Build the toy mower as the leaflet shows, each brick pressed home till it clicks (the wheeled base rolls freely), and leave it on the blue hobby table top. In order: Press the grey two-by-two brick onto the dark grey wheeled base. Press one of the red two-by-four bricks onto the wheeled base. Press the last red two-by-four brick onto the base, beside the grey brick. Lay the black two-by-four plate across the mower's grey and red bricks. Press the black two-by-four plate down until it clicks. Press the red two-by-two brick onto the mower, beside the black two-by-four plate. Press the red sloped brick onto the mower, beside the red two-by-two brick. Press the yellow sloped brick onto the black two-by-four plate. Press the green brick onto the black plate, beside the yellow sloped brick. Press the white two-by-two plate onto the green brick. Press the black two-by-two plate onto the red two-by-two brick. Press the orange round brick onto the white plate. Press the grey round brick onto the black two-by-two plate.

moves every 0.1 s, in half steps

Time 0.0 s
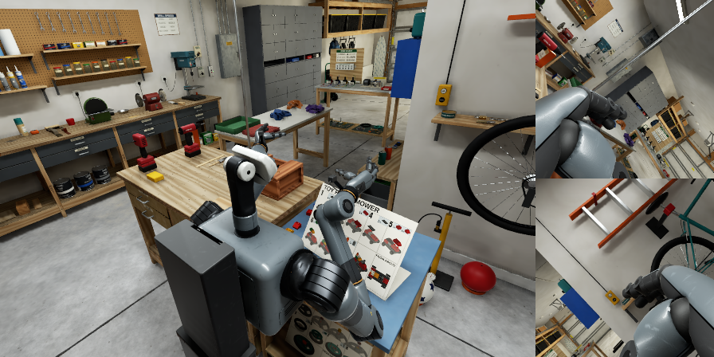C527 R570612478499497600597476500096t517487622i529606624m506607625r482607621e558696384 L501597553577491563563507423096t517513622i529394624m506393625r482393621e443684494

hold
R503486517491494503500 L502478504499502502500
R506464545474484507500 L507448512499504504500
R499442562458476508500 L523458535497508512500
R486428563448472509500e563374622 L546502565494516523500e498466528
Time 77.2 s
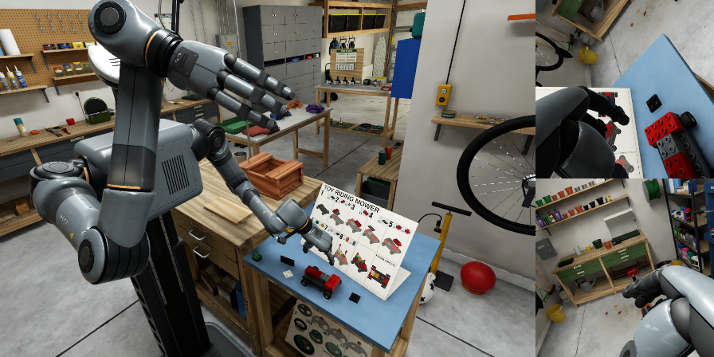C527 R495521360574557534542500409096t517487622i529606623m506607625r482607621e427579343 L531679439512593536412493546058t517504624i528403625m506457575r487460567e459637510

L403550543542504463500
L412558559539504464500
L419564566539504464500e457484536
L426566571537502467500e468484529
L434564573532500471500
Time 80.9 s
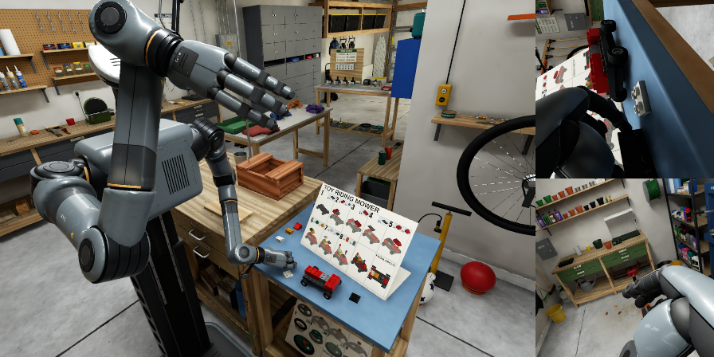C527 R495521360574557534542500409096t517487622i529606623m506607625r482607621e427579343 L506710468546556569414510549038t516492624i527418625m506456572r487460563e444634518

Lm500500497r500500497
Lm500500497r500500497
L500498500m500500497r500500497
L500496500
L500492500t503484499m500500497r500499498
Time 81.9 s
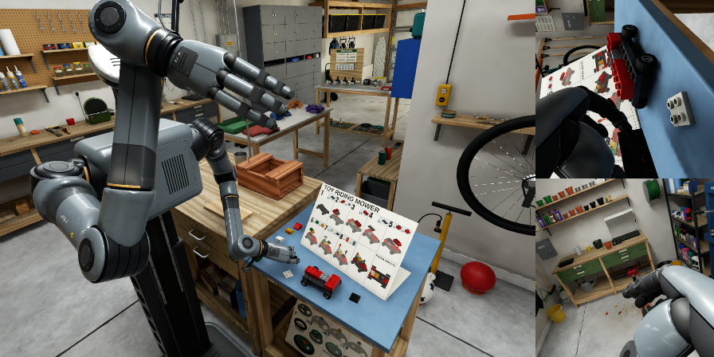C527 R495520360574557534542500409096t517487622i529606623m506607625r482607621e427579343 L510699463543562566413507549039t516492624i527418625m506455564r487458557e445632521

L567422439478500526500e531500497
L581422437474500531500e538506487
L588428441470500533500e548508479
L598436455467500535500
L607444473465498537500
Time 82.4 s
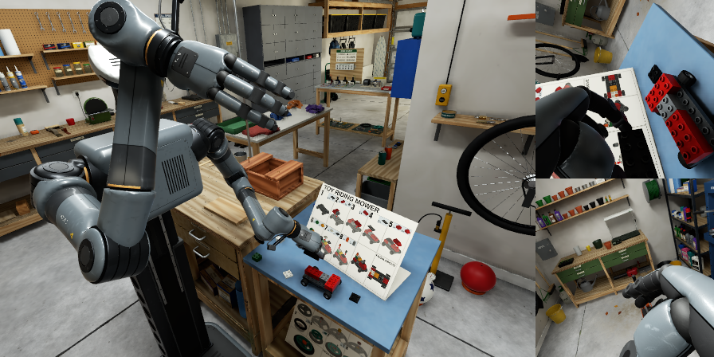C527 R495521360574557534542500409096t517487622i529606623m506607625r482607621e427579343 L533681448520586546413494549039t516492624i527418625m506455564r487458557e456633517

L611462503463498538500
L603486533458498537500
L553520565455496535500
L495550583454496532500
L442564582454496529500
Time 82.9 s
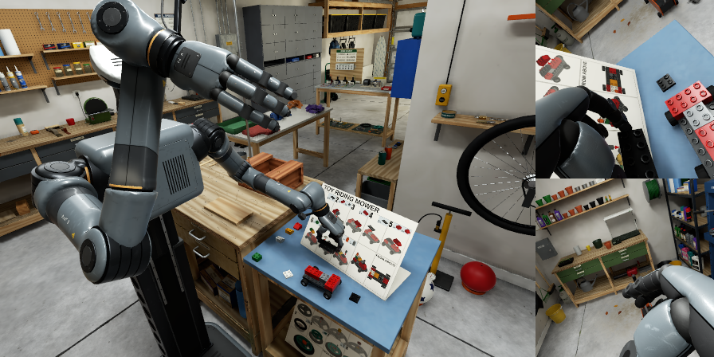C527 R496521360574557534542500409096t517487622i529606623m506607625r482607621e427579343 L546685460489599510416486552039t516492624i527418625m506455564r487458557e461629521

L414564567453498526500
L404564553454500525500
L401566547455500523500
L402566542458500523500
L404568539462502520500
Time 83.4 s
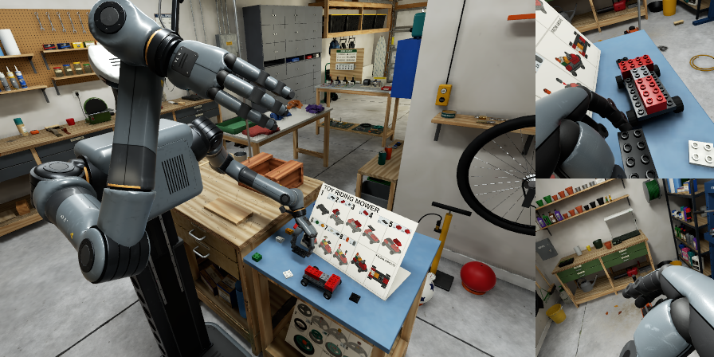C527 R495521360574557534542500409096t517487622i529606623m506607625r482607621e427579343 L520702473469590471419490557039t516492624i527418625m506455564r487458557e441622532

L417564531468502515500
L432558522478502512500
L462536510488502507500
hold
Lt504484499r500499499
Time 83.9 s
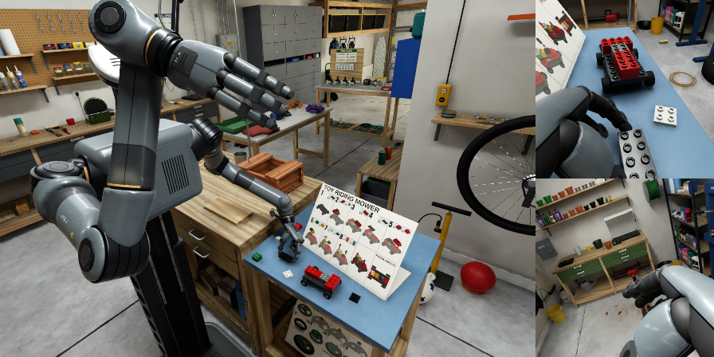C527 R495521360574557534542500409096t517487622i529606623m506607625r482607621e427579343 L508712476463583459420493559039t516492624i527418625m506455564r487458557e435623531

L501500498
hold
L500504500
L500508500
L498510499
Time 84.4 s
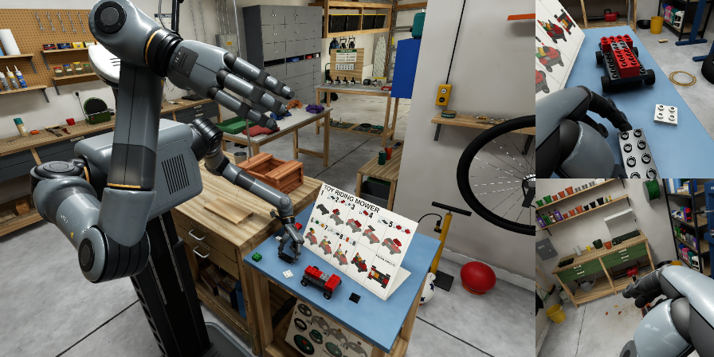C527 R495521360574557534542500409096t517487622i529606623m506607625r482607621e427579343 L508713476462583460420493560039t518492624i527418625m506455564r486457556e436623530

L498508499
L500506500
L499504502
L499500502
Lt501484499
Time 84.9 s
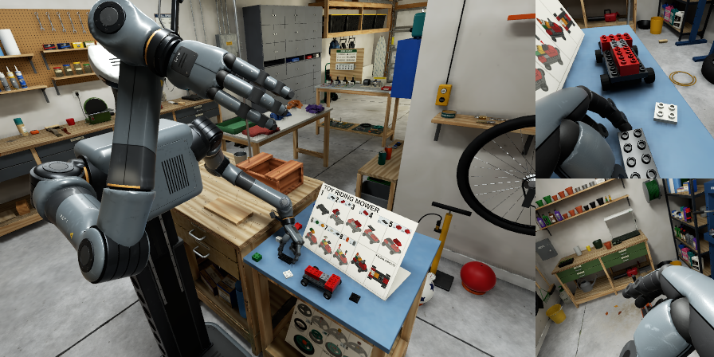C527 R495521360574557534542500409096t517487622i529606623m506607625r482607621e427579343 L508714476463583459420493560039t518492624i527418625m506455564r486457556e436624530

hold
hold
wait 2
Lt501490500i499510500
Lt500498500i500502500
Lt500501500i500499500
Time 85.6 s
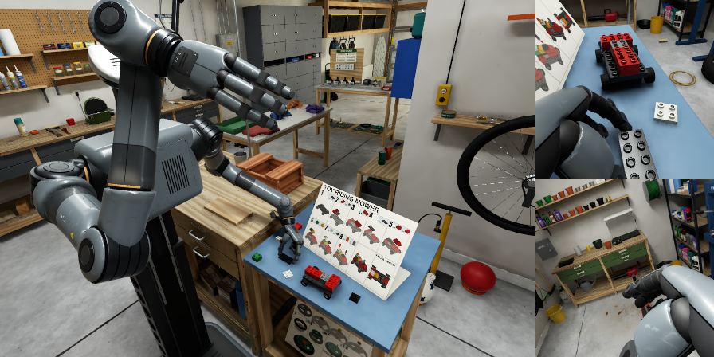C527 R495521360574557534542500409096t517487622i529606623m506607625r482607621e427579343 L508714476462583460420493560040t516493624i527417625m506455564r486457556e436624530

L500500500t500501500i500499500
Lt500502500i500498500
Lt500502500i500497500
Lt501507500i501490500m500501503r500501503
Lt501510500i502485499m500501507r500502506
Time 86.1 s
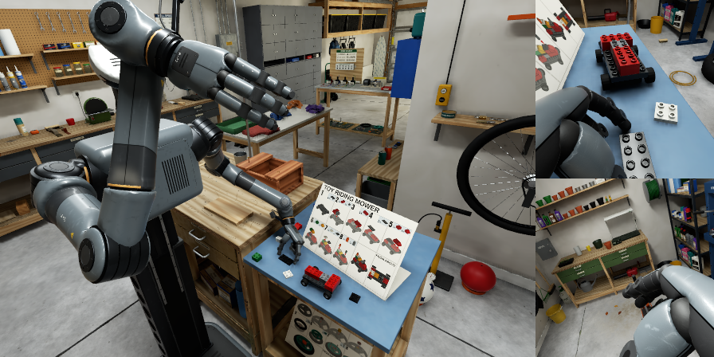C527 R495521360574557534542500409096t517487622i529606623m506607625r482607621e427579343 L508714476462583460420493560049t516499624i528409625m506456565r487458558e436624530

Lt500507500i501486499m500501507r500502507
Lt500503500i500495500m500500506r500501506
Li500502501m500500504r500501504
Lm500500503r500500503
L500496500r500500502
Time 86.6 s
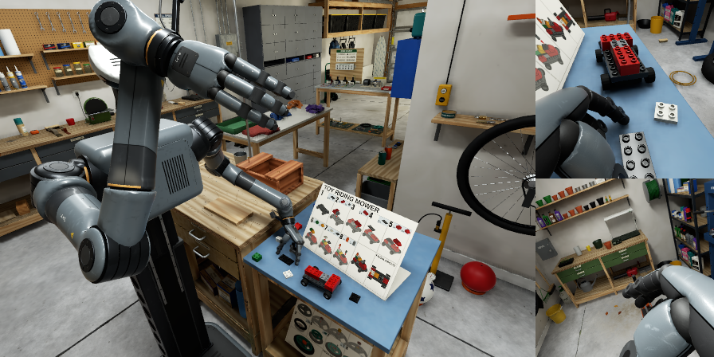C527 R495521360574557534542500409096t517487622i529606623m506607625r482607621e427579343 L508714476462583460420493560058t516504624i528403625m506457574r487460566e436624530

L500490500i500501500
L500480500
L500470500
L498462499506500494500
L497456498521502480500
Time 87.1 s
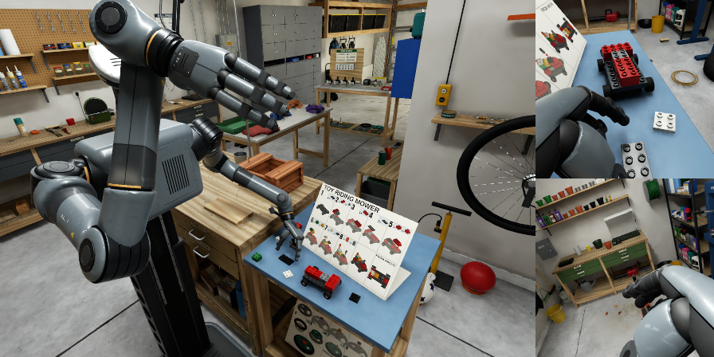C527 R495521360574557534542500409096t517487622i529606623m506607625r482607621e427579343 L508707476465586463420493559057t516504624i528403625m506457574r487460567e434621533

L493454496534502467500
L491456492538504461500e433484496
L494464491532502466500e434504477
L499480494518500481500
hold
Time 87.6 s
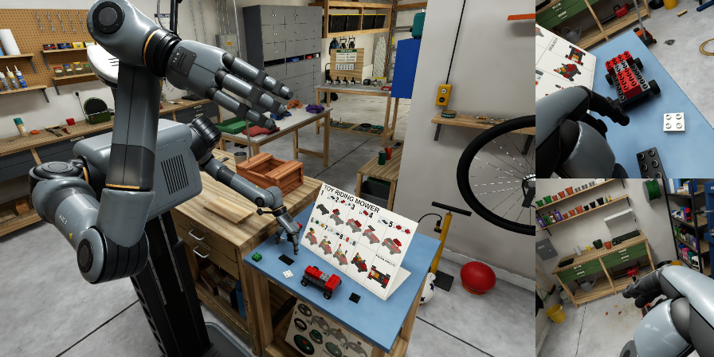C527 R495520360575557534542500409096t517487622i529606623m506607625r482607621e427579343 L507698476489598487419498559057t516504624i528403625m506457574r487460567e419617532

hold
hold
hold
hold
Lt500501500i500499500
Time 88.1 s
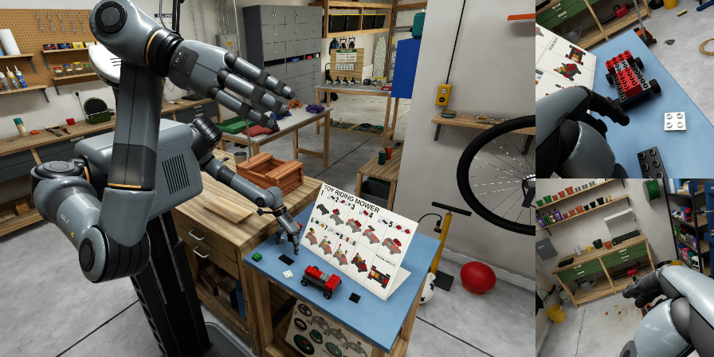C527 R495521360574557534542500409096t517487622i529606623m506607625r482607621e427579343 L508699476488598487419498559057t516504624i528403625m506457574r487460567e419617532

Lt500503500i500496500
Lt501506499i501494499
Lt501507498i501494498
Lt500506498
Li500497499
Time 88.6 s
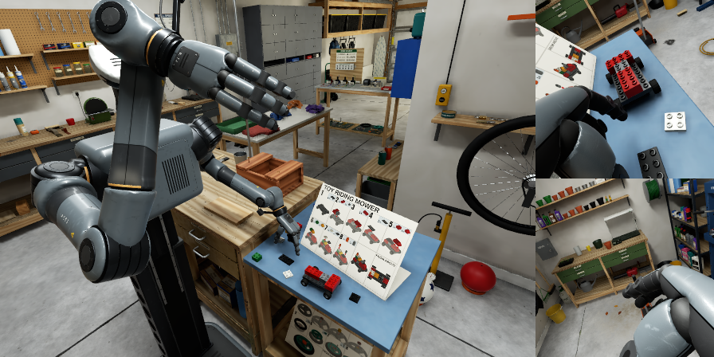C527 R495521360574557534542500409096t517487622i529606623m506607625r482607621e427579343 L508699476488598487419498559069t517512622i529396624m506457574r487460567e419617532

hold
hold
hold
L508476527499486502500t500489502i499510502
L515450556498468503500t500484501i498515501
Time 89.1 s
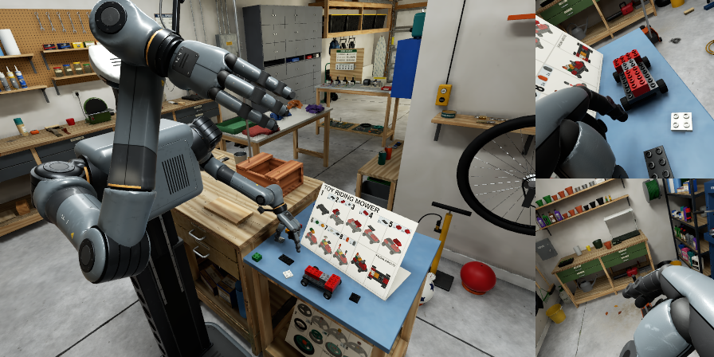C527 R495521360574557534542500409096t517487622i529606623m506607625r482607621e427579343 L509695480489598486415498553062t517507623i528401625m506457574r487460567e418616532

L518432577498456503500t500483496i498515498
L521428587499450504500t500487491i499512492
L525426592500448507500t500487485i499512485
L528426591500448507500t500489489i499511488e472508477
L529428592500448507500t500499500i500501500e480534458
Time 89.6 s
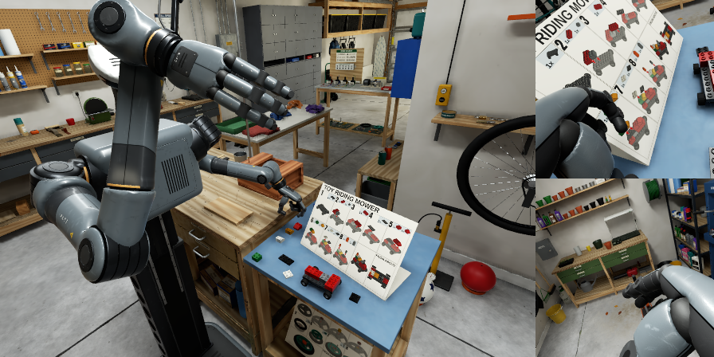C527 R495520360574557534542500409096t517487622i529606623m506607625r482607621e427579343 L515676503491597479401493510028t517484609i527423611m506457574r487460567e408613529

L529428592500448507500t501496499i500503500m500500498r500500498e497540462
L529426589502450508500t500498498i500502497m500500501r500501500e517528485
L529426589503452509500t500499499i500502498m500499500r500500499
L533424590506454509500t500497499i500504498m500500498r500500498
L537422585507458507500t500500499i500500499m500500501r500500501
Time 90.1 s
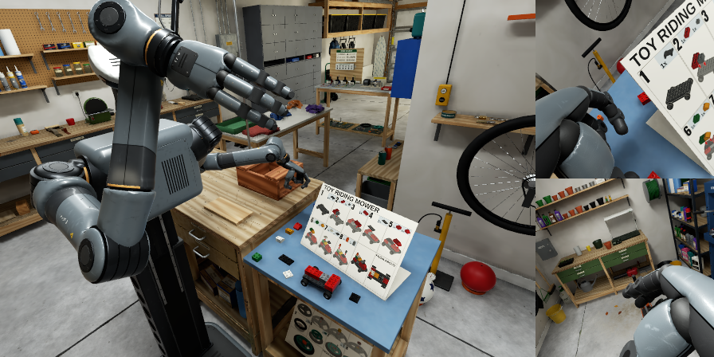C527 R495521360574557534542500409096t517487622i529606623m506607625r482607621e427579343 L523656527494597478407486465024t517482609i526426610m506456573r487460565e412619527

L542418577506462506500t500502503i500502498m500500501r500500501
L543420561506466506500t500501498i500498499m500500502r500500502
L537450506508468506500t500500498i500499500
L522488450511472505500
L499530415509476504500
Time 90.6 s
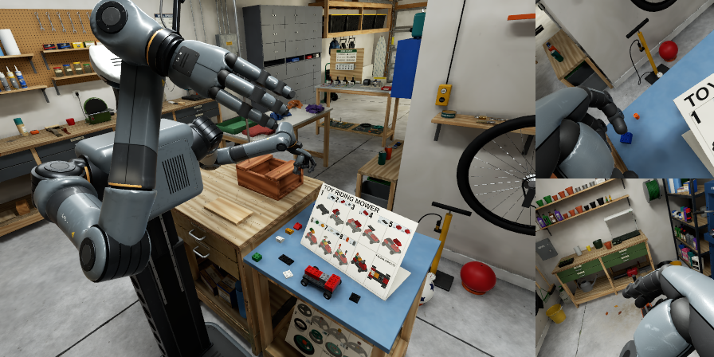C527 R495521361574557534542500409096t517487622i529606623m506607625r482607621e427579343 L532644530495598482422485439025t517483608i527425609m506457575r487460567e427618534

L476560407511480502500e491524477
L462576409509482501500e476522472
L458580416509484501500e472522469
L456582422509488501500e474522468
L455584424508490498500e472522467
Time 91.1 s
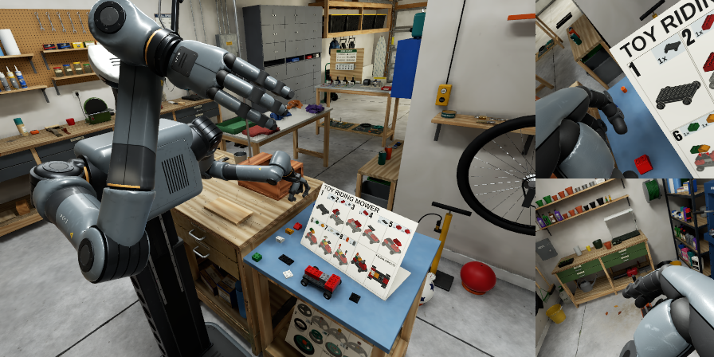C527 R495521360574557534542500409096t517487622i529606623m506607625r482607621e427579343 L522664508496599490433490427025t517483608i527425609m506457575r487460567e422624526

L454586425508492498500e472520467
L453586427508492498500e477518465
L452586429508494498500e480518465
L452588431507496497500e484516470
L453590434505496496500e494512477
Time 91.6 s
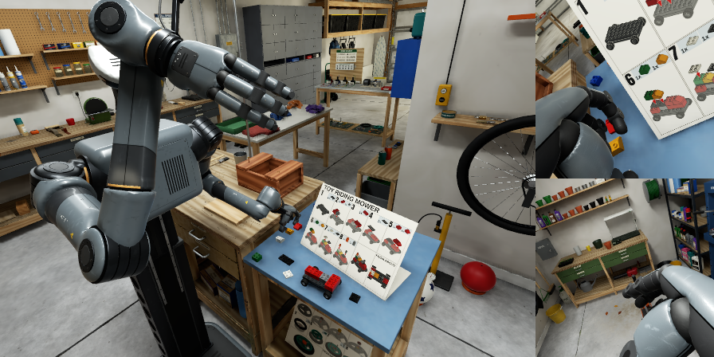C527 R495521360574557534542500409096t517487622i529606623m506607625r482607621e427579343 L509688489499600497438497422025t517483608i527425609m506457575r487460567e416629517

L452588439504496498500e498514474
L460580449504498498500e506514480
L469568460503498499500e519510496
L483540479e520504506
hold
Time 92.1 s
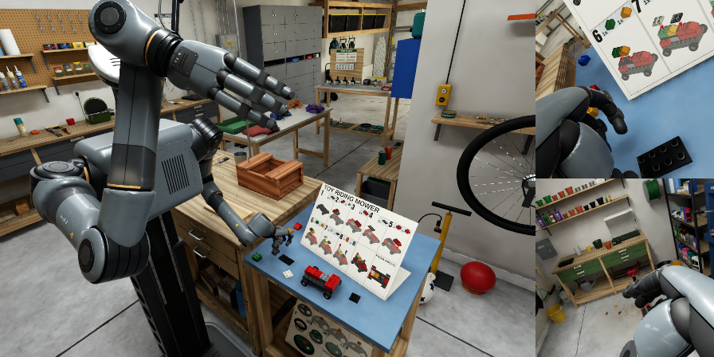C527 R495521360574557534542500409096t517487622i529606623m506607625r482607621e427579343 L501704478500600500439500421025t517483608i527425609m506457575r487460567e419632514

hold
hold
hold
hold
L508524496
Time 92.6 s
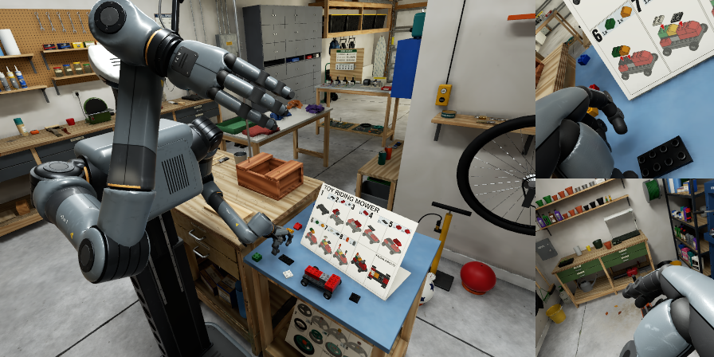C527 R495521360574557534542500409096t517487622i529606623m506607625r482607621e427579343 L502705478500600500439500421025t517483608i527425609m506457575r487460567e419632514

L514546490
L511554491
L505552496
L503536499
L500518500
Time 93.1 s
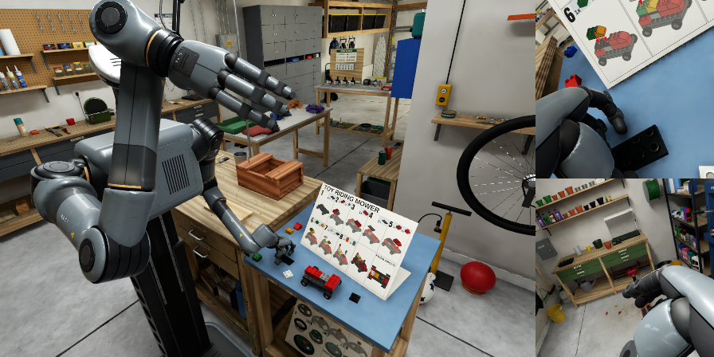C527 R495521360574557534542500409096t517487622i529606623m506607625r482607621e427579343 L504717477500600500439500421025t517483608i527425609m506457575r487460567e423636510

L500506500
hold
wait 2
Lt500495500i500505500
hold
Li500505500
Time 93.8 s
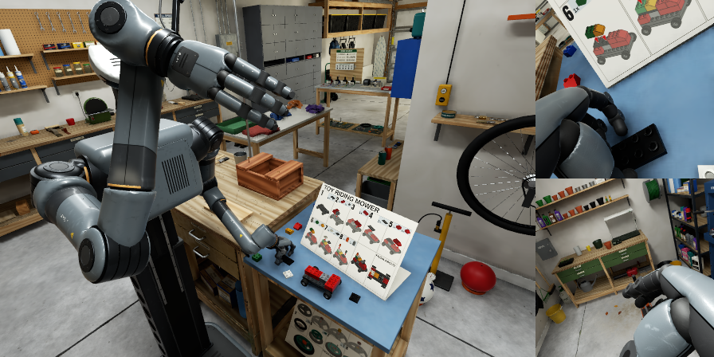C527 R495521360574557534542500409096t517487622i529606623m506607625r482607621e427579343 L504717477500600500439500420020t517479608i526429609m506457575r487460567e423636510

Lt500498500i500505500
Lt500498500i500505500
Lt500498500i500505500
Lt500500499i500502499
Lt501496498i500505497m500500498r500500498
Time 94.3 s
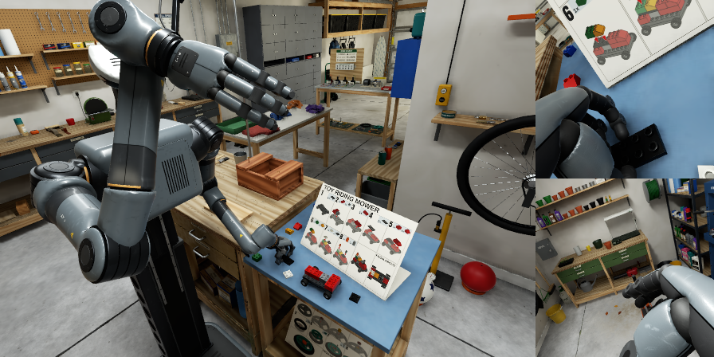C527 R495521360574557534542500409096t517487622i529606623m506607625r482607621e427579343 L504717477500600500439500421016t517477608i526434609m506457575r487460567e423636510

L500502500t501491497i499508495m500500497r500500497
Lm500500497r500500497
Lt501490497i499511496m500500497r500500497
Lt501490497i499512495m500500497r500500497
L500502500m500500497r500500497
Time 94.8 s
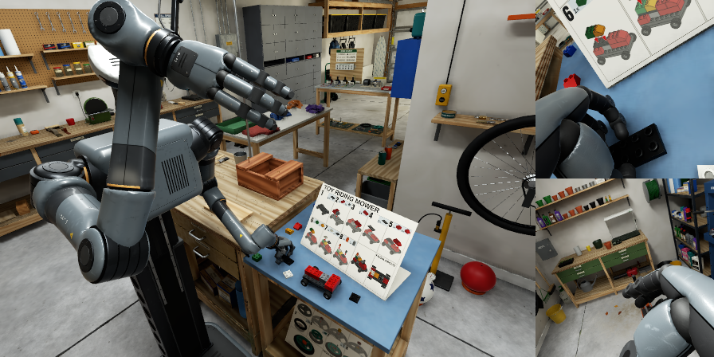C527 R495521360574557534542500409096t517487622i529606623m506607625r482607621e427579343 L504717477500600500439500421014t517475607i526434609m506456570r487460562e423636510

L500502500m500500497r500500497
hold
Lm500500497r500499497
hold
Lm500500497
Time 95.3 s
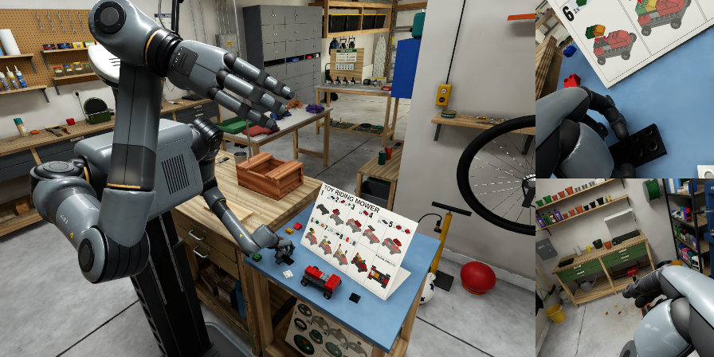C527 R495521360574557534542500409096t517487622i529606623m506607625r482607621e427579343 L504717477500600500439500420014t517475608i526434609m506456566r487459558e423636510

Lm500499498r500499499
L502482497
L508450491
L525430474500498500500
L545430448500494500500
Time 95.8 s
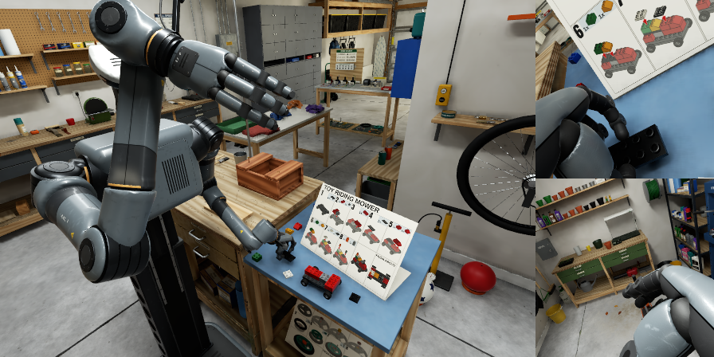C527 R495521361574557534542500409096t517487622i529606623m506607625r482607621e427579343 L506708474500600500440500420014t517475608i526434609m506455564r487458557e423636509

L563442429500492500500e568534457
L574456419502492501500e596534454
L579468418502494501500e600530442
L579474416502492501500e592524425
L577480414500492500500e587516414
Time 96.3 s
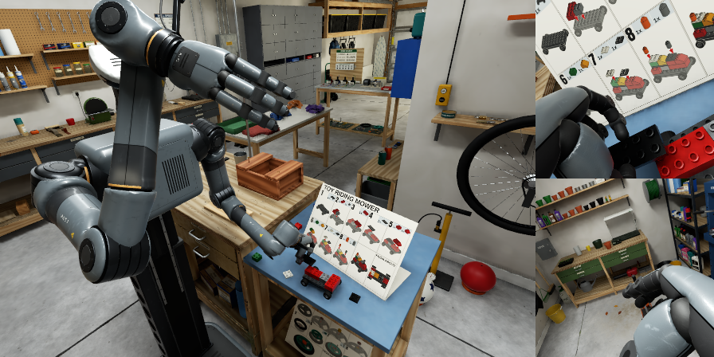C527 R495521360574557534542500409096t517487622i529606623m506607625r482607621e427579343 L525697454499600500446500416014t517475608i526434609m506455564r487458557e445644494

L578486413500494500500e584506412
L568504425500494500500e571498423
L549530446e554494445
L527538470e535494473
L511522491e516496494
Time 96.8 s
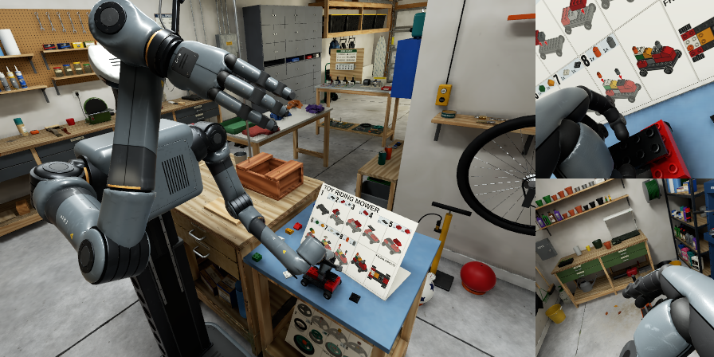C527 R495521360574557534542500409096t517487622i529606623m506607625r482607621e427579343 L540700436498600501449500414014t517475608i526434609m506455564r487458557e462644477

L502506501498500499500
hold
hold
hold
L500504500492500502500
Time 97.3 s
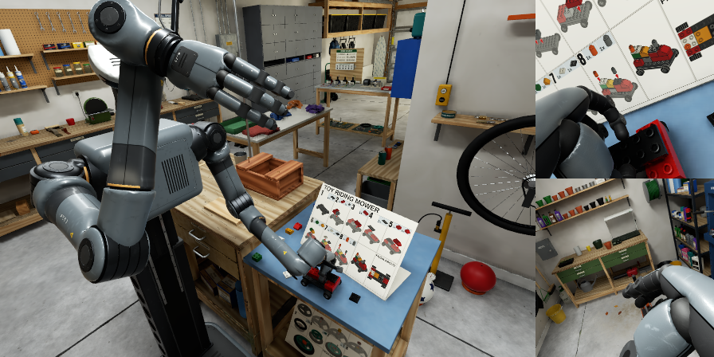C527 R495521360574557534542500409096t517487622i529606623m506607625r482607621e427579343 L540701436499600500449500414014t517475608i526434609m506455564r487458557e463644477

L501506503486500503500
L501506503489500502500
L499504502
hold
hold
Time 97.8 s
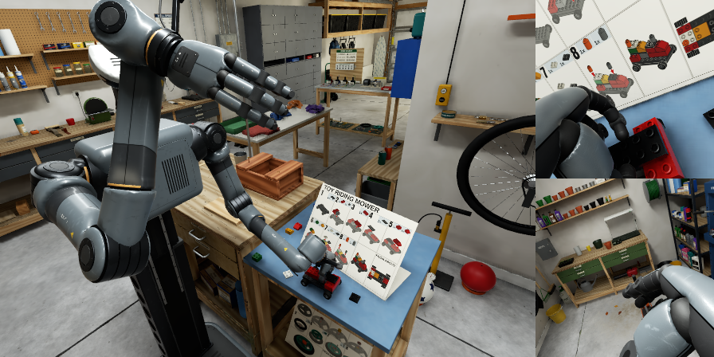C527 R495520361574557534542500409096t517487622i529606623m506607625r482607621e427579343 L540702436497600493449493414014t517475608i526434609m506455564r487458557e461644478

hold
hold
Lt502489495i499511495m500500499r500499499
L499500502499500502500
L499504502
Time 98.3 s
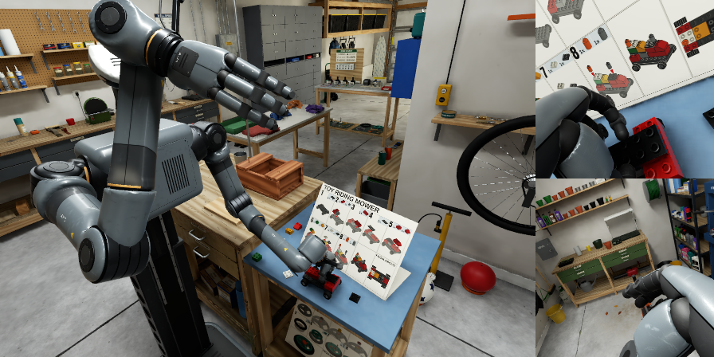C527 R495521360574557534542500409096t517487622i529606623m506607625r482607621e427579343 L540702436497600493449492414014t517475608i526434609m506455563r486457556e461644478

L500506500
L500508500
L500510500
L499514502
L499516502
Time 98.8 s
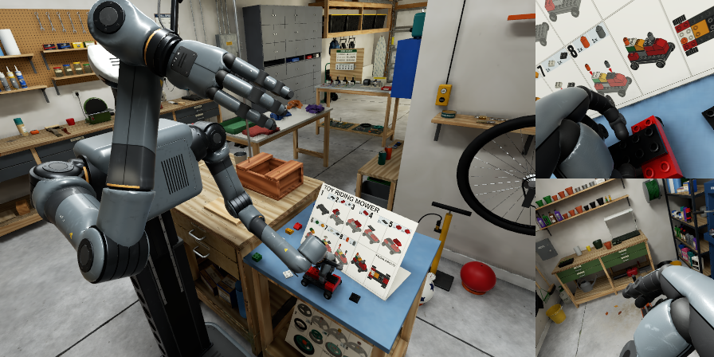C527 R495520360575557534542500409096t517487622i529606623m506607625r482607621e427579343 L540703436497600493449492414014t517475608i526433609m506455563r486457556e462644478

L499516502
hold
L499512502
L499506502
hold
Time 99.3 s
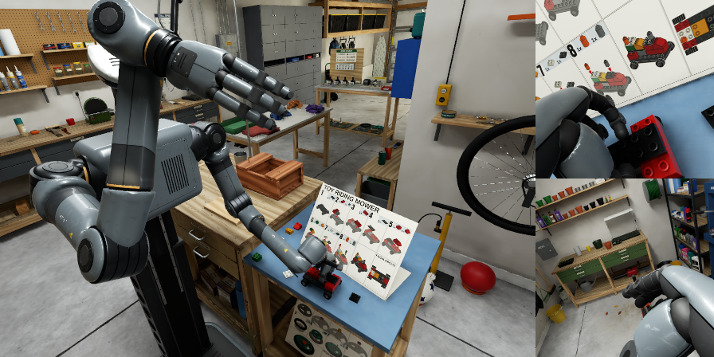C527 R495521360574557534542500409096t517487622i529606623m506607625r482607621e427579343 L540703436497600493449492414014t517475607i526433609m506455563r486457556e461644478

hold
hold
hold
hold
L499504502
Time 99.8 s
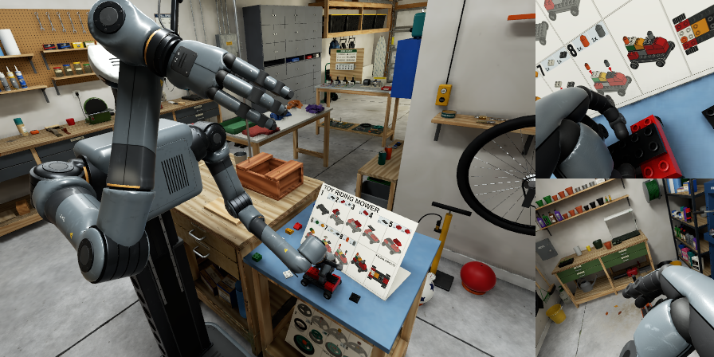C527 R495520360574557534542500409096t517487622i529606623m506607625r482607621e427579343 L540703436497600493449492414014t517475607i526433609m506455563r486457556e461644478

L499502502
hold
L502502501
hold
hold
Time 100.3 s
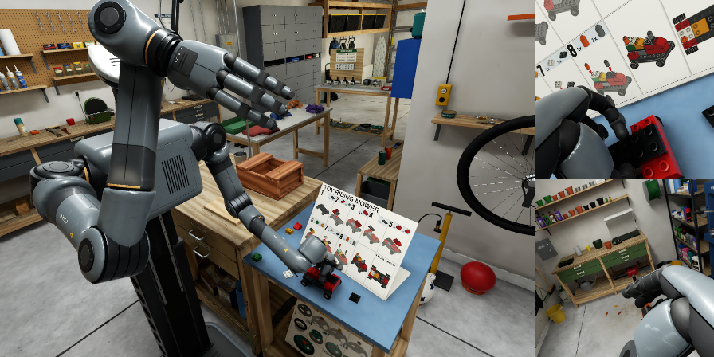C527 R495521360574557534542500409096t517487622i529606623m506607625r482607621e427579343 L540703436497600493449492414014t517475607i526433609m506455563r486457556e461644478

Lt502492497i499509496
Lt501497499i500503499
Lt500501500i500499500
Lt500502500
Lt500503500i500498500
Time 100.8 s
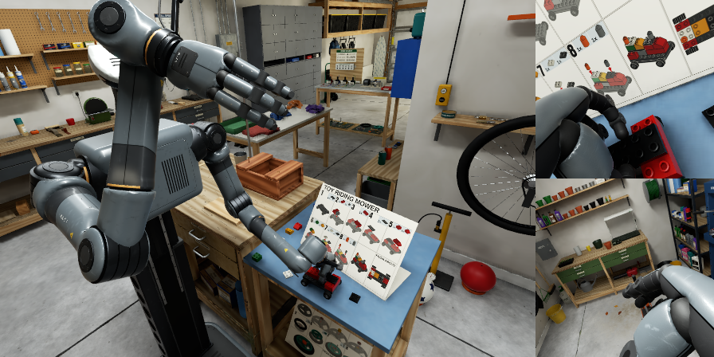C527 R495521360574557534542500409096t517487622i529606623m506607625r482607621e427579343 L540703436497600493449492414015t517476607i526432609m506455563r486457556e461644478

Lt500503500i500497500
L500500500t500506500i500494500m500500502r500501502
Lt501506500i501494500m500500506r500501505
Lt501503500m500501508r500501505
Lm500501507r500501505
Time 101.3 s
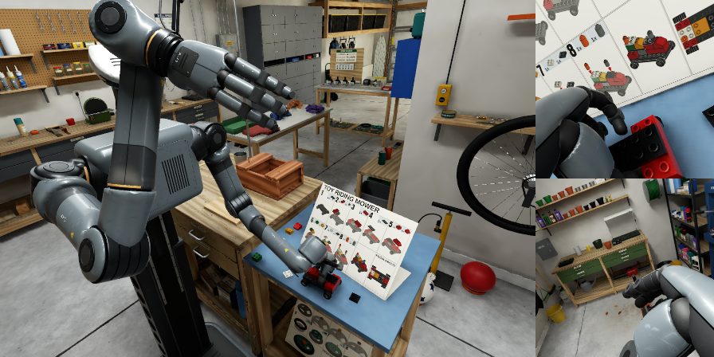C527 R495521360574557534542500409096t517487622i529606623m506607625r482607621e427579343 L540704436497600493450492414026t517483607i526426609m506456569r487458560e461644478

Lm500500505r500501505
L500494500m500500504r500501505
L500490500
L500484500
L500480500
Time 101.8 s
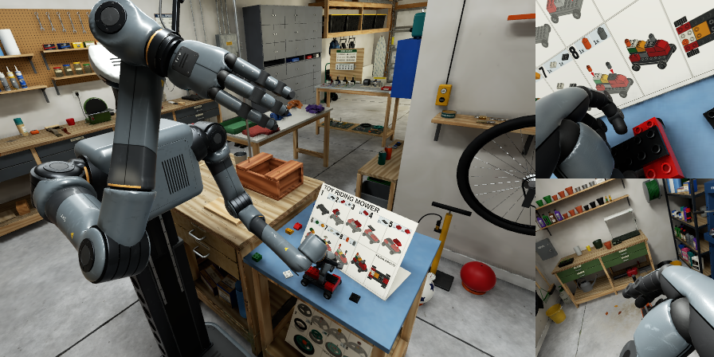C527 R495521360574557534542500409096t517487622i529606623m506607625r482607621e427579343 L540702436497600493450492414025t517483607i527425609m506457575r487459566e461644478

L501476496
L502476494
L504474493
L504474493
L503484495
